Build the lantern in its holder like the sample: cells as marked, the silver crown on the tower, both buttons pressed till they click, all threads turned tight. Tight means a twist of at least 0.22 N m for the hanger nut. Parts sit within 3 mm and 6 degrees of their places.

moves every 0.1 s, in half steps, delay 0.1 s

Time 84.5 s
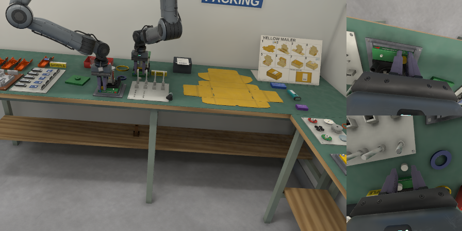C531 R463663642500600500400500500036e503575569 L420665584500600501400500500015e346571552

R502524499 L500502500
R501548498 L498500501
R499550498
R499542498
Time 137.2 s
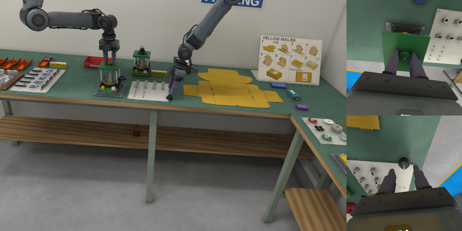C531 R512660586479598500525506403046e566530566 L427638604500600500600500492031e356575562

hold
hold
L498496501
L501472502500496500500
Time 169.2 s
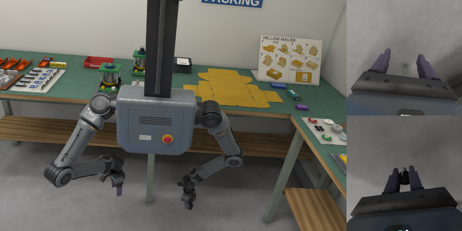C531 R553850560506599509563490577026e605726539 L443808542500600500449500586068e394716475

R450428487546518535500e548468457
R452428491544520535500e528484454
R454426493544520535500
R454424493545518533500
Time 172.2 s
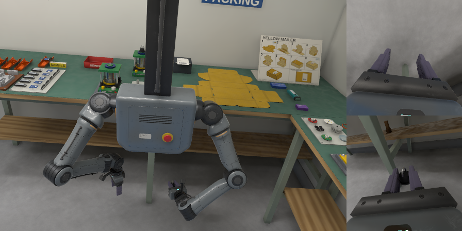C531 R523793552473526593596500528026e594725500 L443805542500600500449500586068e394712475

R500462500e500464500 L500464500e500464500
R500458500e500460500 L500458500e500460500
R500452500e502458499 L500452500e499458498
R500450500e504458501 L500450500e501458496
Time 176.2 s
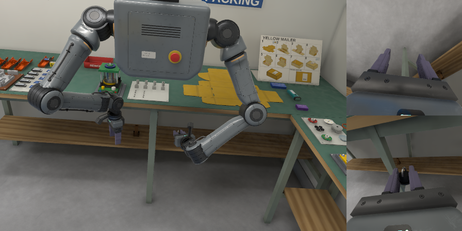C531 R523702552473526593596500528026e594634500 L443713542500600500449500586068e394621475

R500474500e494470500 L500476500e499470504
R500482500e498480499 L500482500e501480502
R500488500e500490500 L500488500e500488500
hold
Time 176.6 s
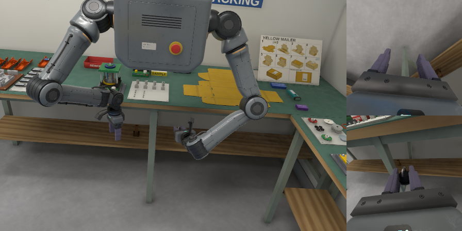C531 R523697552473526593596500528026e594630500 L443709542500600500449500586068e394616476

hold
L500498500
hold
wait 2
R500492500e499494498 L500492500e500494500
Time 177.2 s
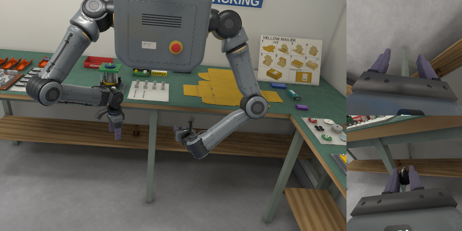C531 R523697552473526593596500528026e594629500 L443708542500600500449500586068e394616476

R500480500e499482498 L500480500e500482500
R500468500e498468501 L500468500e500468500
R500456500e500460500 L500456500e501458498
R500448500e506456500 L500448500e501456496
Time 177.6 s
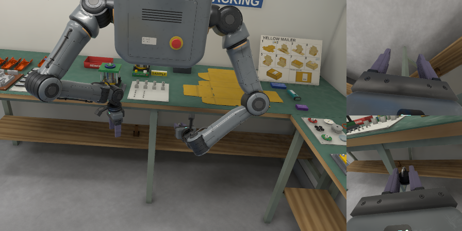C531 R523690552473526593596500528026e594623500 L443701542500600500449500586068e394610475

R500452500e504458501 L500454500e501458498
R500458500e500460500 L500458500e500460500
R500458500e500460500 L500458500e500460500
R500460500e499460498 L500460500e500460500
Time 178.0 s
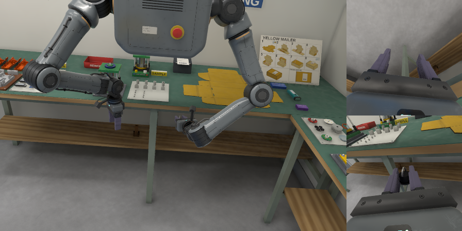C531 R523680552473526593596500528026e595614500 L443691542500600500449500586068e394600475

R500462500e498460499 L500462500e500460500
R500462500e498460501 L500462500e500460500
R500460500e498460501 L500460500e500460500
R500460500e498460501 L500460500e500460500
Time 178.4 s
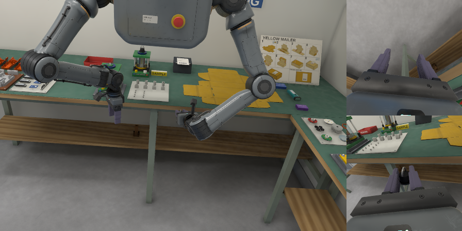C531 R523671552473526593596500528026e595604500 L443682542500600500449500586068e394591475

R500462500e498460501 L500462500e499460502
R500468500e493462498 L500470500e499462504
R500482500e491474498 L500482500e499474504
hold
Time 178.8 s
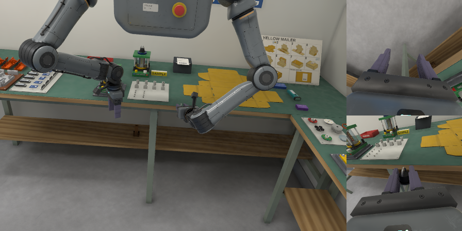C531 R523664551473526593596500528026e594597500 L443676542500600500449500586068e394583476

hold
hold
hold
hold
R480494523506500500500e486506494
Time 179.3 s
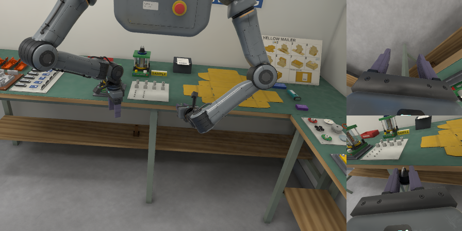C531 R523664551473526593596500528026e594597500 L443675542500600500449500586068e394583476

R459490545513500502500e469512486
R445488560516500506500e455516482
R440488566516500506500e446520493
R440488566516500506500
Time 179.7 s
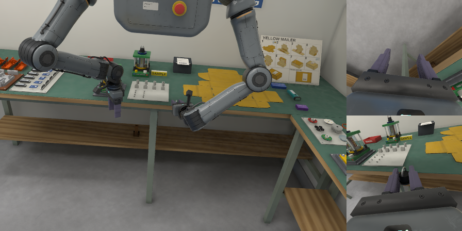C531 R514662562473516595596500528026e584600497 L443675542500600500449500586068e394583476

R443488567518500505500
R448492563516500504500
R459500558511500503500
R471510550507500502500
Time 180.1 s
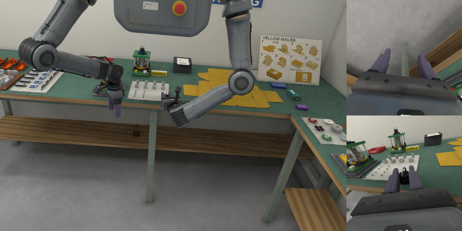C531 R501660576472503596596500528026e571606504 L443675542500600500449500586068e394583476

R479516544
R484518538
R491516532
R495510518
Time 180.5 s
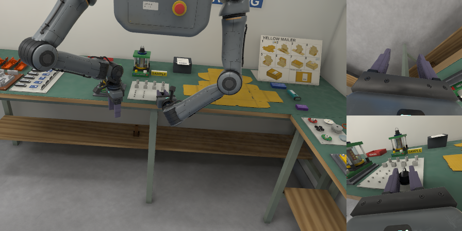C531 R497664586472501596596500528026e564608508 L443675542500600500449500586068e394583476

hold
hold
hold
hold
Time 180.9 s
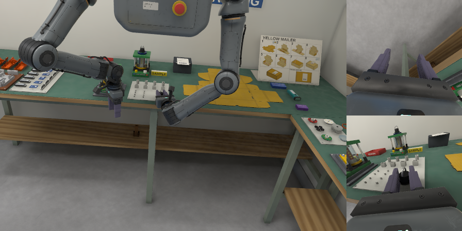C531 R497665587472501596596500528026e564608509 L443675542500600500449500586068e394583476

hold
hold
R502498501
hold
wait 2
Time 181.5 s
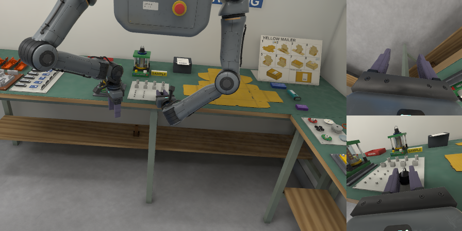C531 R497665587472501596596500528026e564608509 L443675542500600500449500586068e394583476

R500506500
R500512500
R500516500
R500514500500500500522
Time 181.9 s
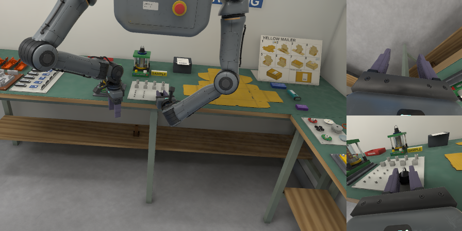C531 R497666587472501596596500528026e562608509 L443675542500600500449500586068e394583476

R500508500
hold
hold
hold
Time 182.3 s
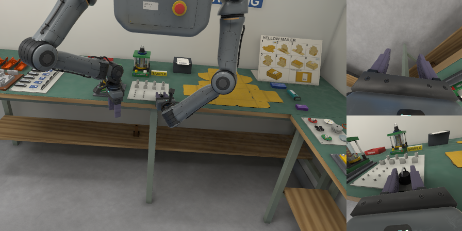C531 R497668587472501596596500528046e561608509 L443675542500600500449500586068e394583476

hold
R501498496
R507494475
R515490452
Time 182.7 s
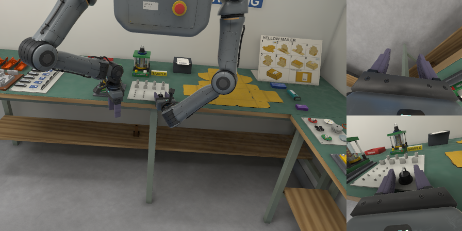C531 R497667585472501596596500528048e562608508 L443675542500600500449500586068e394583476

R524486441498500499500
R534484440495500497500
R553482441491500497500
R570478440486500496500
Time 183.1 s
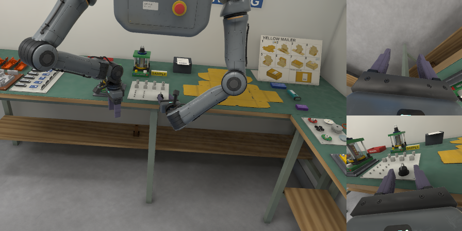C531 R505664572472506596596499528048e574604500 L443675542500600500449500586068e394583476

R579478437482500497500
R576478440484500496500
R559482453486500496500
R542488467491500497500
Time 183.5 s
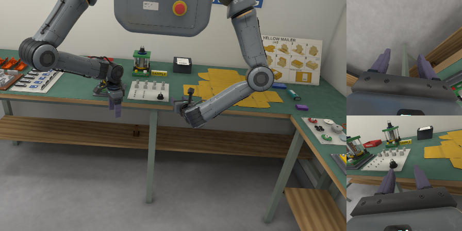C531 R522659559473519594596500528048e594595495 L443675542500600500449500586068e394583475

R522494483496500499500
hold
R498500501
hold
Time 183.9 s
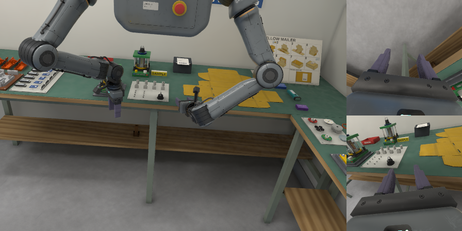C531 R524658557473521594596500528048e597593494 L443675542500600500449500586068e394583476

hold
R500492500e499496502 L500492500e500494500
R500480500e499482504 L500480500e500480500
R501468502e499468502 L500468500e500466500
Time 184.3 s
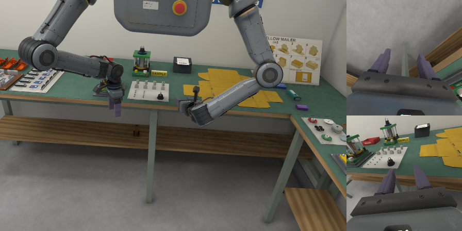C531 R524656557473521594596500528048e597591495 L443673542500600500449500586068e394581475

R500458500e500458500 L500458500e500460500
R500448500e506454498 L500448500e501456496
R500448500e506456498 L500450500e501456496
R500456500e500460500 L500458500e502460499
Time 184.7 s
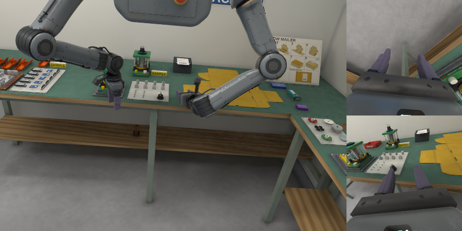C531 R524645557473521594596500528048e598581494 L443662542500600500449500586068e394572475

R500462500e498462501 L500462500e500460500
R500462500e498462501 L500462500e500460500
R500462500e498462501 L500462500e501460502
R500460500e498460501 L500460500e501460502
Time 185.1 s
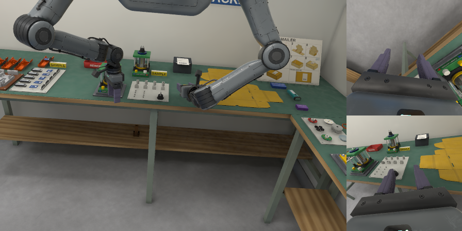C531 R524637557473521594596500528048e598572495 L443654542500600500449500586068e394563475

R500458500e499458498 L500458500e500458500
R500460500e499460498 L500460500e500460500
R500462500e498462501 L500462500e500462500
R500468500e494464502 L500468500e499464504
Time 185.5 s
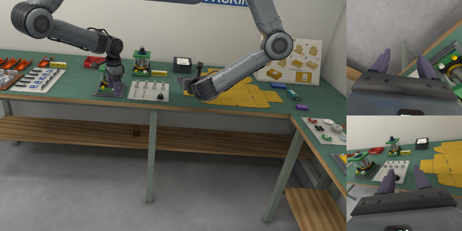C531 R524627557473521594596500528048e598563494 L443644542500600500449500586068e394554475

R500480500e492472500 L500480500e500470506
hold
hold
hold
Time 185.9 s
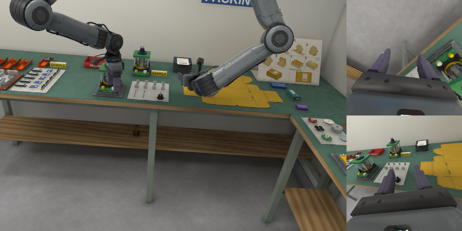C531 R524625557473521594596500528048e596560495 L443642542500600500449500586068e394550476

hold
hold
hold
Le488500510
Le478500519
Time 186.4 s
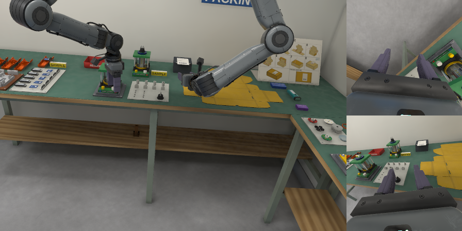C531 R524625557473521594596500528048e597560495 L443642542500600500449500586068e393550476

L503500503500496500478e483504520
L519502515500482500500
L538506530500464500500
L562516548500442500500
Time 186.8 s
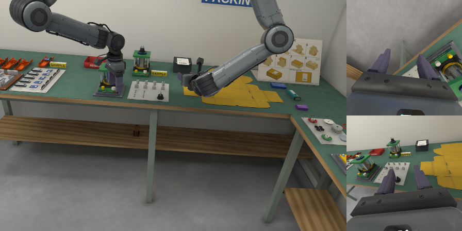C531 R524625557473521594596500528048e597560495 L447643545500600500437500578066e395554480

L577524563500426500500
L584526571500420500500
L585526571500418500500
L587526570502416499500
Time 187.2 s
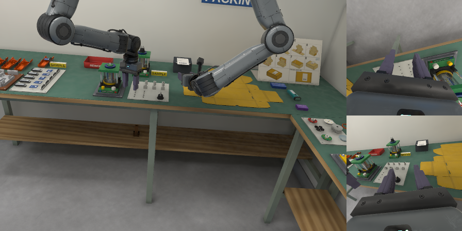C531 R524625557473521594596500528048e597560495 L466649560500600500404500528046e410568494

L587526570502416499500
L585526571500418500500
L585526569500418500500
L580524566502422499500
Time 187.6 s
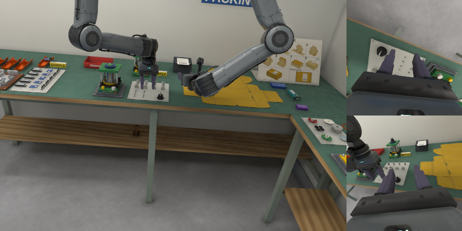C531 R524625557473521594596500528048e597560495 L485655576500600500407500464046e431575510

L571522558502432499500
L552518541500450500500
L530514524500468500500
L511508509500486500500
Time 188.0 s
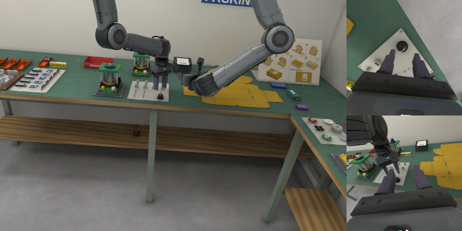C531 R524625557473521594596500528048e597560495 L497659586500600500429500430046e449575519

L503500503
hold
L500500500
L499506498
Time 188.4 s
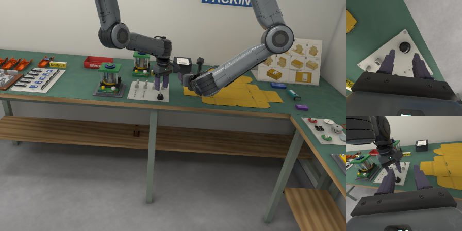C531 R524625557473521594596500528048e597560495 L497659586500600500429500429046e450575520

L499528496
L499550496e511498503
L499552498e503500512
L498540501e500500513
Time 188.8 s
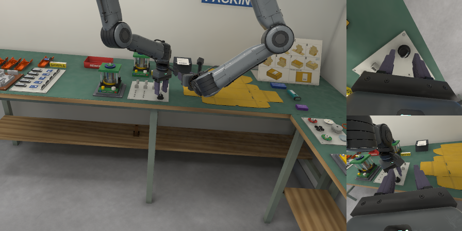C531 R524625557473521594596500528048e597560495 L497668585500600500429500429046e451574521

L498522501e498500507
L500506500500500500460
L500500500500500500460
L500498500500500500460
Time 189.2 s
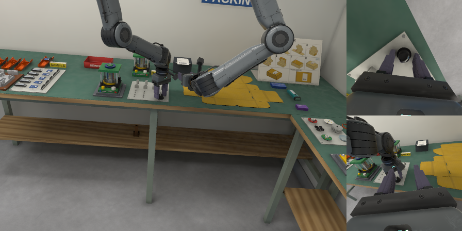C531 R524625557473521594596500528048e597560495 L497671585500600500429500429046e451574522

hold
L500500500500500500468
hold
L500494500500498500500
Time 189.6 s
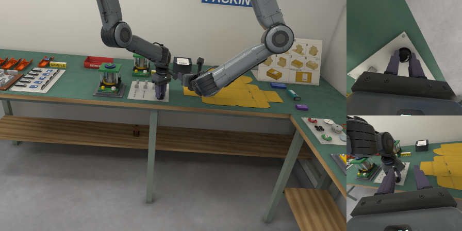C531 R524625557473521594596500528048e597560495 L497671585500600500429500429027e451574522

L498472501500492500500
L490450503500478500500
L464446506500450500500
L438450510500424500500
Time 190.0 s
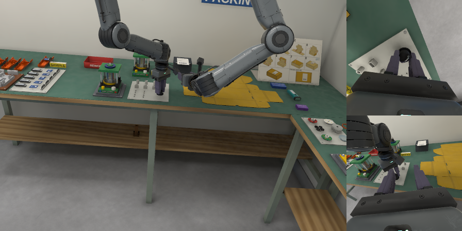C531 R524625557473521594596500528048e597560495 L494662586500600500445500416027e449575518

L420454513500410500500
L413454515501402502500
L411452516499400502500
L411452516498400501500
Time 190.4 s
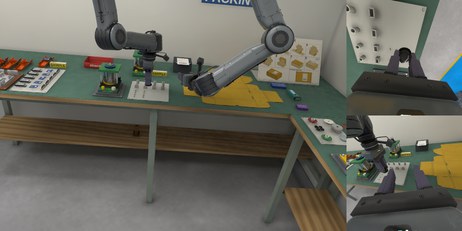C531 R524625557473521594596500528048e597560495 L475651589500600500515500401027e446575514

L411452518500400500500e461508518
L411454518501400502500e422510527
L409454516499400502500e396506529
L409452516498400501500e394498521
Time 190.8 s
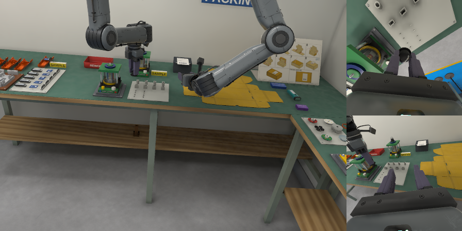C531 R524625557473521594596500528048e597560495 L455640593500600500580500440027e431576518

L411452516500400500500e409494508
L413454515500402500500e430492498
L422460512500412500500e448492499
L434470511500426500500e466494499
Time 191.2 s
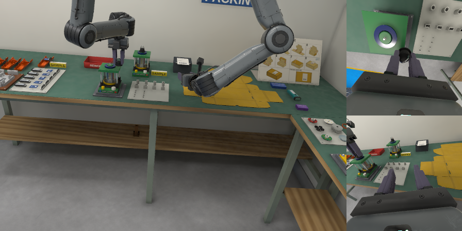C531 R524625557473521594596500528048e597560495 L436630596500600500600500509027e415575519

L457496509500450500500e499500496
L478518504500472500500e522504498
L494516500e518502499
L496504501501498502500e504500499
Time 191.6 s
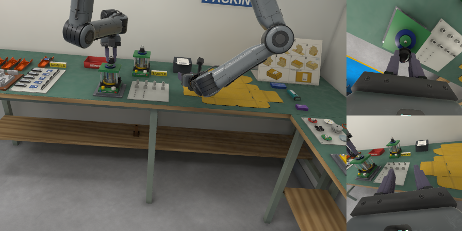C531 R525625557473521594596500528048e597560495 L430631597500600500594500534027e417575518

hold
hold
L495500518
L488500537
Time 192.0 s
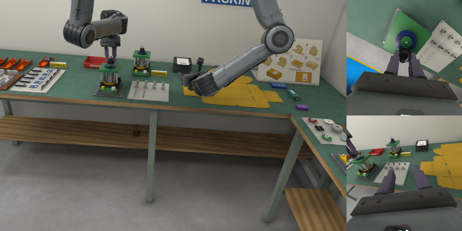C531 R524625557473521594596500528048e597560495 L429631599500600500594500534027e417575520

L489502533
L494506514
L497508505
L501508502
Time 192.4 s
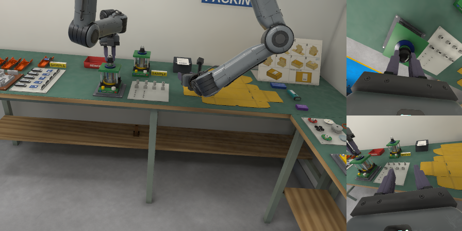C531 R524625557473521594596500528048e597560495 L427632603500600500594500534027e420576523

L500510500
L499512498
L500508500
L500504500
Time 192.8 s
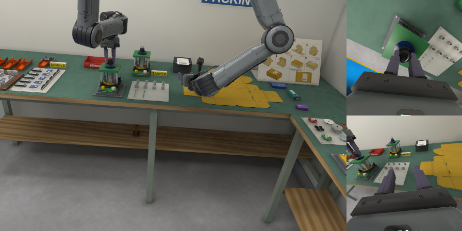C531 R524625557473521594596500528048e597560495 L427634603500600500594500534027e424576523

hold
hold
hold
hold
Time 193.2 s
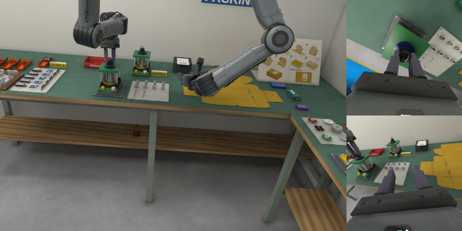C531 R524625557473521594596500528048e597560495 L427634603500600500594500534027e424576523

hold
hold
hold
L501500502500508500500
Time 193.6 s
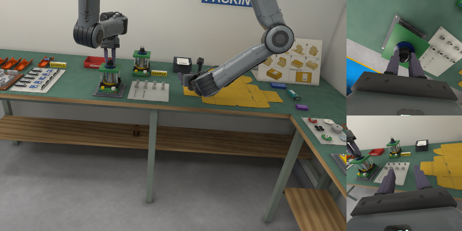C531 R524625557473521594596500528048e597560495 L427634603500600500594500534027e424576523

L499500502500548500500
L499500502500588500500
L500500500500606500500
L500502500500608500500
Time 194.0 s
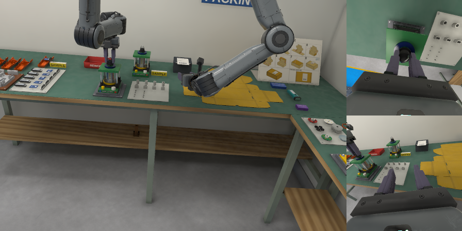C531 R524625557473521594596500528048e597560495 L427635603500600500598500478027e426576520

L501502502500608500500
L501502502500610500500
L501502502500610500500
L501502502500608500500
